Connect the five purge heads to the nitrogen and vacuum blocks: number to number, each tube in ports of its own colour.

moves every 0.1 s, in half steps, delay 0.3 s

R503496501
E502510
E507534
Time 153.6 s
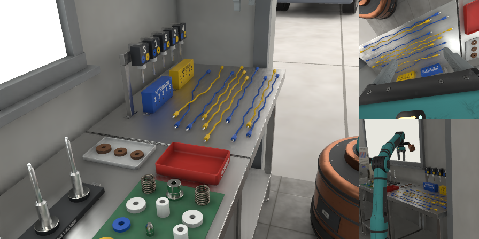C527 R549548530500600500449500414110

E515568
E522599
E526618
E526619
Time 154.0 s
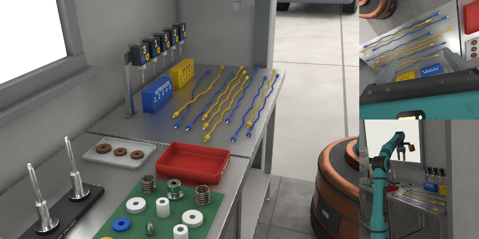C527 R549548530500600500449500414110

E522601
E514567
hold
hold
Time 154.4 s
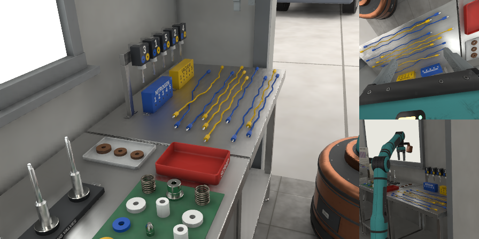C527 R549548530500600500449500414110

hold
hold
hold
hold
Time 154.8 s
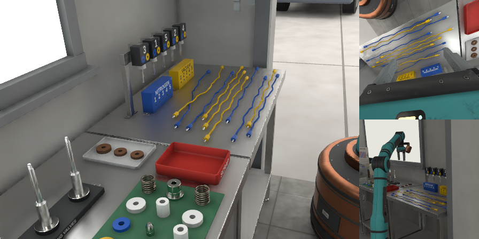C527 R549548530500600500449500414110

R503508517501504502460
R501520537503510505460
R500536566505518509460
R499548588507524512460
R496560606509528513462
R496566614511530515500
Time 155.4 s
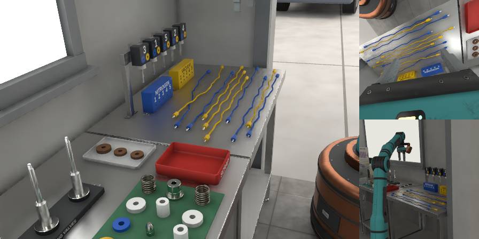C527 R549549532499600501447500415087

R496568618513532513500
R496568617515532514500
R496568620515532513500
R496568620516532512500
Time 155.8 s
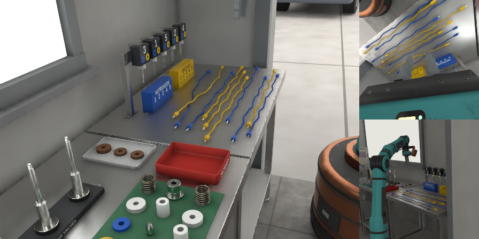C527 R548558546494600505436500423031

R496568621515532510500
R496568622515532510500
R498568621516532512500
R499566620517532511500
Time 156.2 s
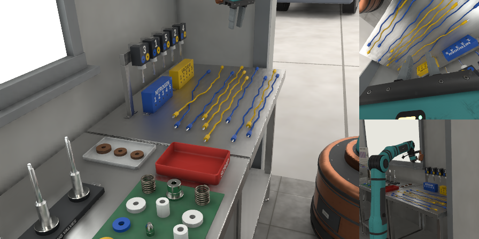C527 R547571569488598515421500438031

R498568621517532510500
R497568620519534507500
R498568622519534506500
R499566622519532505500
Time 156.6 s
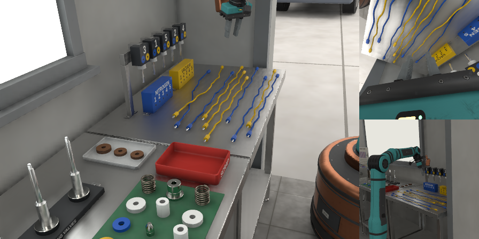C527 R546584590486595526411500454031

R501566623518532504500
R499566620518532503500
R499568619518532502500
R500568620520532502500
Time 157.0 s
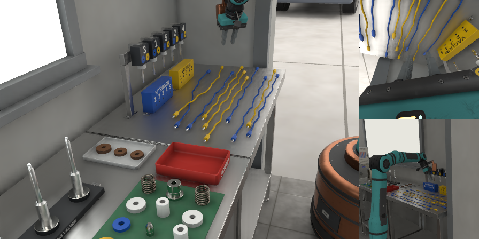C527 R545596611489592538404500473031

R502568619520532503500
R502566621520532502500
R501566620520534499500
R501566616518532498500
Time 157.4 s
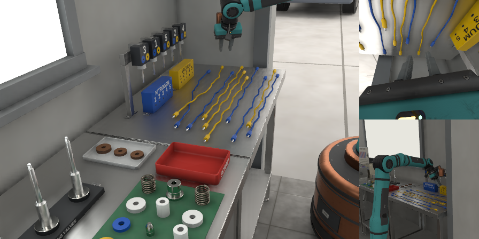C527 R545608631496587549400500492031

R500560606516530497500
R502550590514524498500
R502536566512518498500
R502522544508512498500
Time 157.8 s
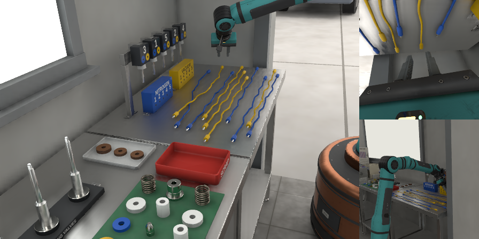C527 R545620651506581558401500511031

R503510522
R502502510
hold
hold
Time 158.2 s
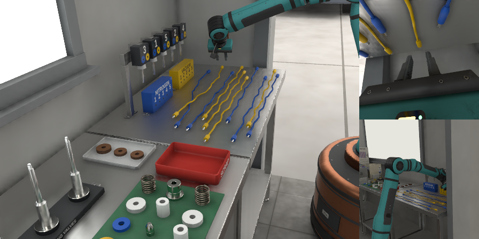C527 R545628664515577562403500523031

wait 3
R502496501
R504494501
hold
hold
R502498500
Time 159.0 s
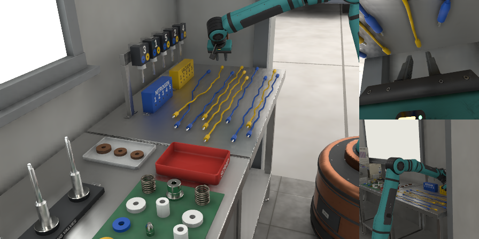C527 R545628666516577562403500524031

hold
R502500501502500500496
R504514509
R504532517
R505552521500498500500
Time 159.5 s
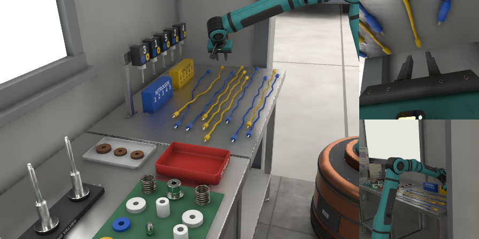C527 R545628666516577562403500524031

R506562517
R505552511
R503534503
R502514501
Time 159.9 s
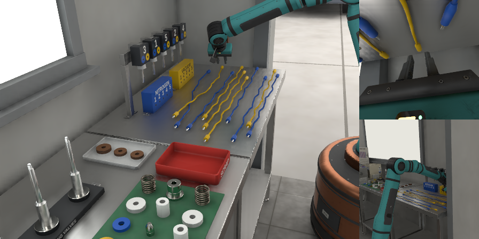C527 R545634668516576563403500523027

hold
hold
R502498500500500502473
hold
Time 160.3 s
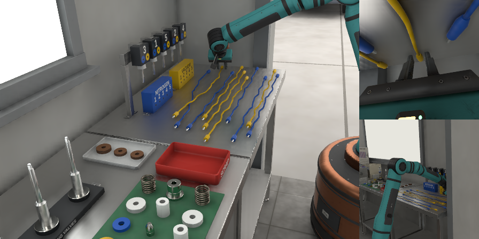C527 R546640669515576563403500523027

hold
hold
hold
hold
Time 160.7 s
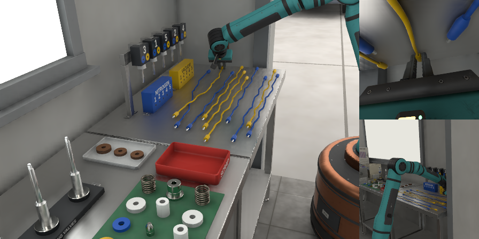C527 R546640669515576563403500523013

R502480500
R499462496498496500500
R493446487498484500500
R488444474500472500500
R482454463500462500500
R477468457500456500500
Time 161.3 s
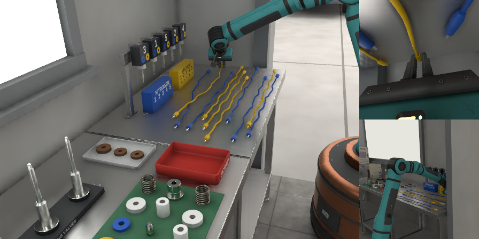C527 R545637669514577563402500522013

R476476456500454500500
R474482455500454502500
R476486453500454502500
R477488451500452502500
